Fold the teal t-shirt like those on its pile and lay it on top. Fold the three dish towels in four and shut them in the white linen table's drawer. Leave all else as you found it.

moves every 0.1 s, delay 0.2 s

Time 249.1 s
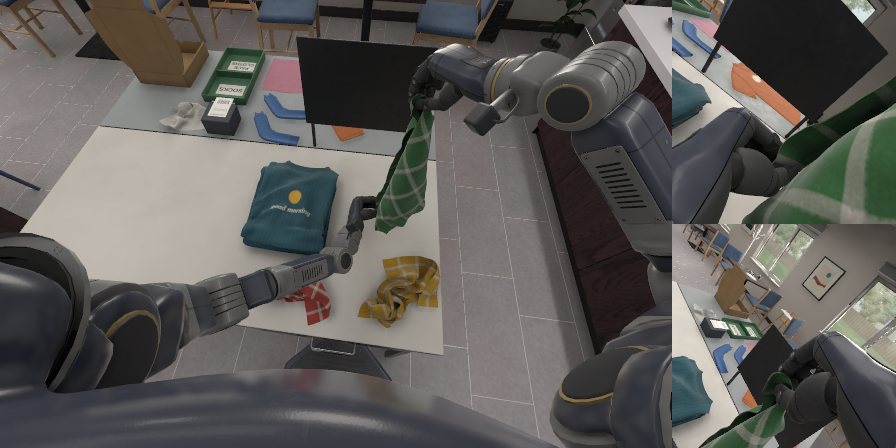C563 R536583353476590535449457575000t515546621i521557625m504557624r487553622l472555609e614585271 L534675359589522541542500409000t515462625i521448626m504452626r488453622l472451609e447627275 E508562

R505506497500504499500e503501494 L473488502502503511500
R506507497499505499500 L470486502502503512500
R507507497499505500500 L471485501502503512500
R507508498499505500500 L471484502502503513500
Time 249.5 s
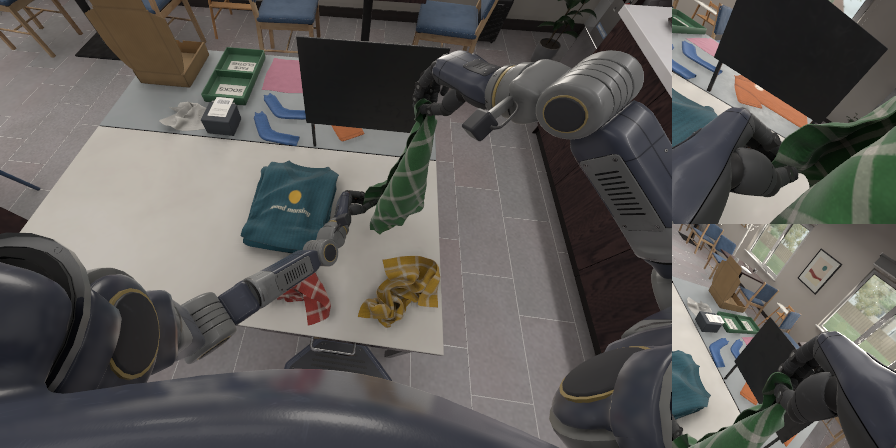C563 R539586353478591535453458578000t515546621i521557625m504557624r487553622l472555609e615585269 L524671360586534538537508408000t516462625i521448626m504452626r488453622l472451609e441629265 E508562

R507509498499505499500 L472483503502503513500
R507508498499505499500 L473483502502503513500
R506507498500504499500 L475483501502503512500
R506507497500504499500 L475481501502503511500
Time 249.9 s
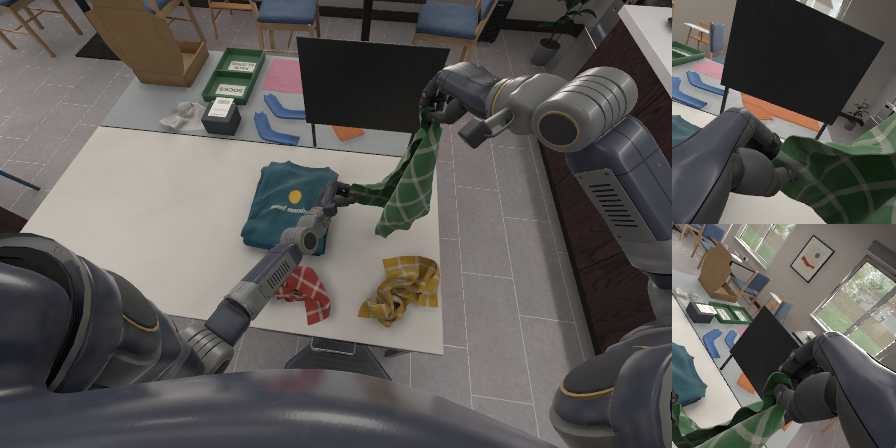C563 R542589353481592535458460582000t515546621i521557625m504557624r487553622l472555609e615588266 L513665361581548535531516406000t516462625i521448626m504452626r488453622l472451609e442630253 E508562

R507508497499505500500 L474479500502503512500t502475490e494499494
R507509498499505500500 L474478499502503513500
R507509498499505499500 L475478499502503513500e484498501
R507509497499505499500 L477477499502503513500e483498504
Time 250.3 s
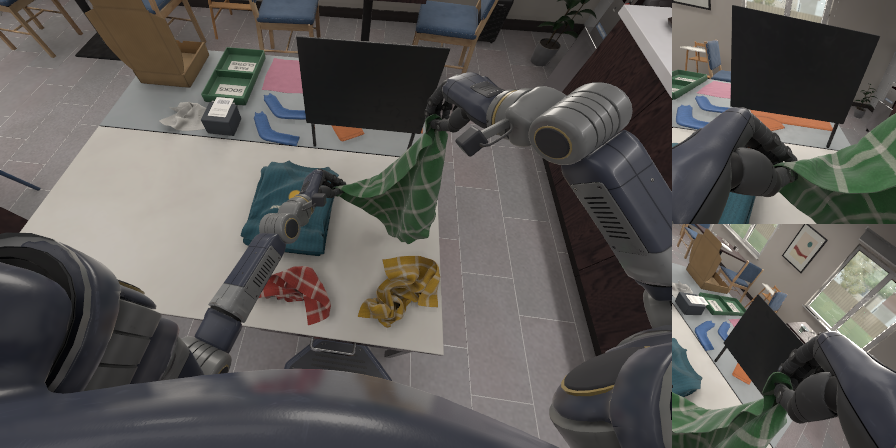C563 R546594352484592536465461585000t515546621i521557625m504557624r487553622l472555609e615591263 L501657362571563532521525405000t515461625i521449626m504452626r488453622l472451609e442630248 E508562

R507510497499505499500 L479476499502504514500e488498505
R507510498499505500500 L481475499502504514500
R507511498499505500500 L482475499502503514500e496499507
R507511498499505500500 L483475499502503514500e491498510
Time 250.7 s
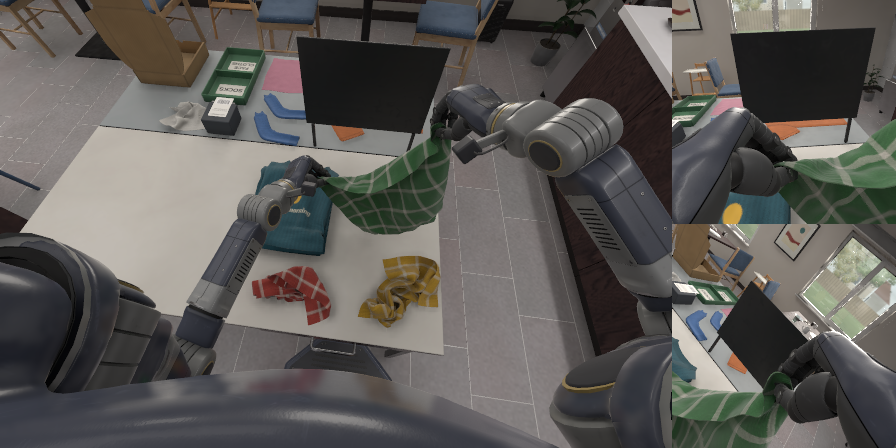C563 R550598351488593535471463588000t515546621i521557625m504557624r487553622l472555609e615594260 L491647362558576531510531405000t515461625i521449626m504452626r488453622l472451609e436629249 E508562

R507511498499506500500 L484475498502504514500
R507512497499506499500 L484474499502504514500
R507512497500506499500 L485473499503504513500
R507512498500506500500 L486472499503504513500
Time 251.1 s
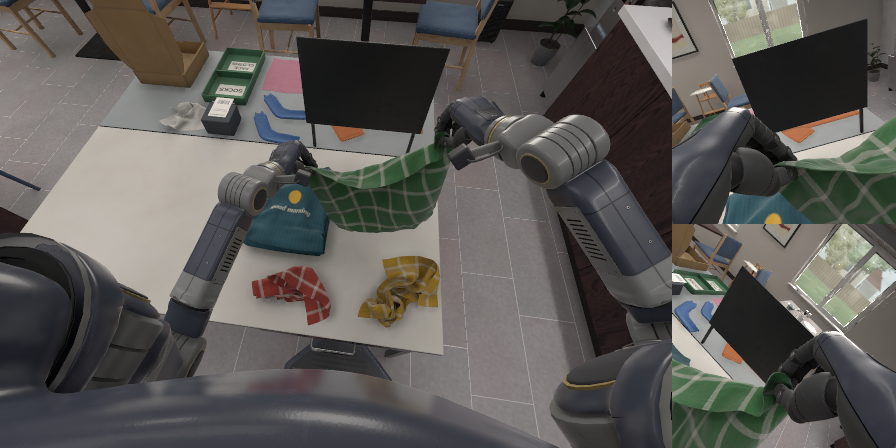C563 R553604351491593535479464591000t515546621i521557625m504557624r487553622l472555609e613598258 L483637362541586530498534406000t515461625i521449626m504452626r488453622l472451609e431628253 E508562

R507513498499505500500e497506494 L487472499502504514500
R507513498499505499500 L488472499502503514500
R507513497499506499500 L489472498502503514500
R506511497499505500500 L491475498502503513500
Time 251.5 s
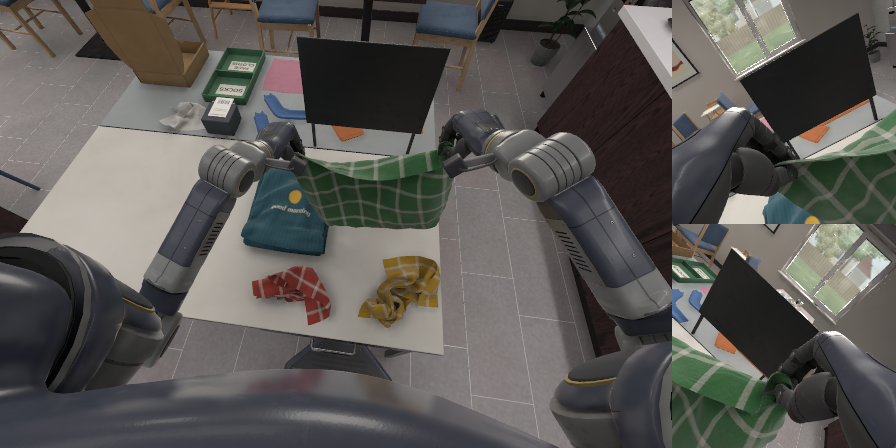C563 R556609351494594535486465592000t515546621i521557625m504557624r487553622l472555609e611602254 L478626362527591531487536408000t515461625i521449626m504452626r488453622l472451609e420624263 E508562

R504509498500504500500 L494480498501503510500e484483523
R502505498 L496488498501502505500e489488515
L498495499e496495506
L499499499500500500500e500499502
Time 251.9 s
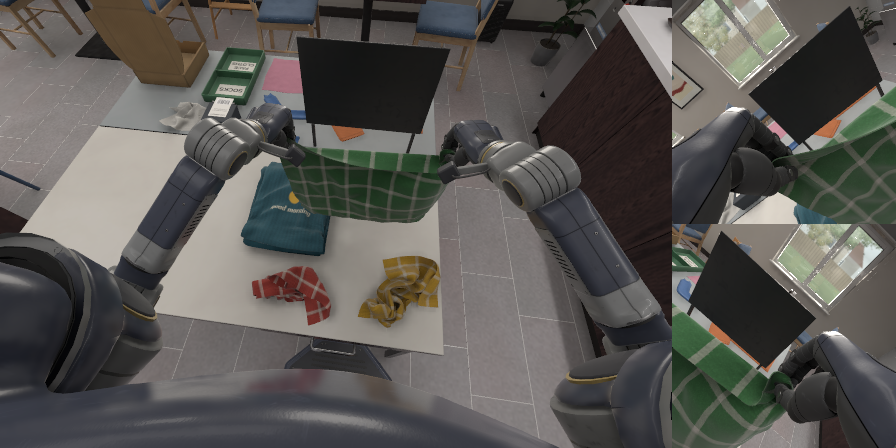C563 R559615350497594534493466594000t515546621i521557625m504557624r487553622l472555609e609605251 L473615362510594533475534409000t515461625i521449626m504452626r488453622l472451609e412617274 E508562

R500499499
hold
hold
hold
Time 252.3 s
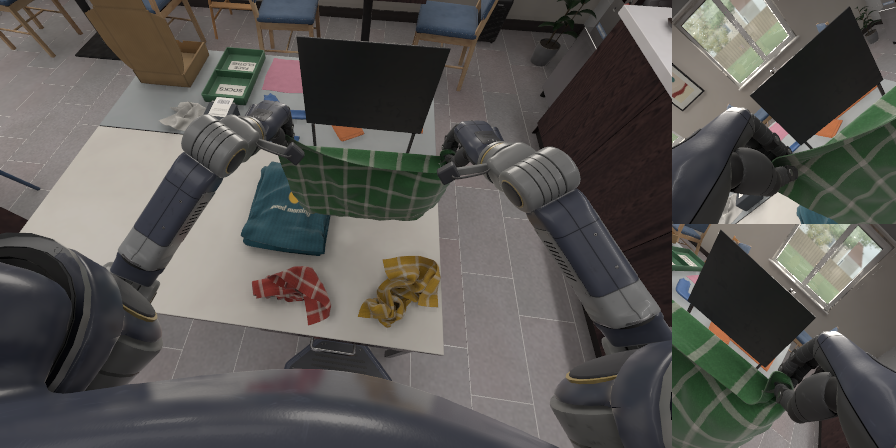C563 R559614350497594534493466594000t515546621i521557625m504557624r487553622l472555609e608606251 L473614362509594533475534409000t515461625i521449626m504452626r488453622l472451609e411615275 E508562

hold
L499500499
hold
L500500498
